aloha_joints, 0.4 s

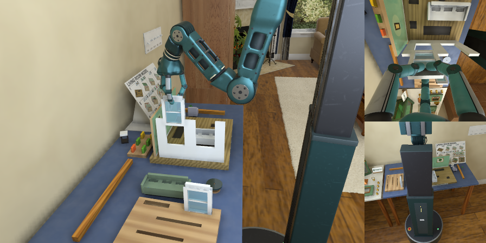R joints -2 6 132 -10 -103 -164, 404 5 289, -6 7 -100, -95 31 8, 13, tips 0 -11 148, 10 6 149, -20 11 152. Torso joints 835. Base. Camera 13 805 631, 37 -82 -44, -92 -39 -5
[-0.043, 0.103, 2.303, -0.182, -1.805, -2.857, 0.09, 0.000, -0.011, 0.148, 0.010, 0.006, 0.149, -0.020, 0.011, 0.152, 0.835, 0.000, 0.000, 0.000]

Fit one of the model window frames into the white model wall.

[-0.044, 0.032, 2.216, -0.177, -1.649, -2.828, 0.00, 0.000, -0.004, 0.144, -0.002, -0.001, 0.141, 0.004, -0.002, 0.139, 0.835, 0.000, 0.000, -0.001]
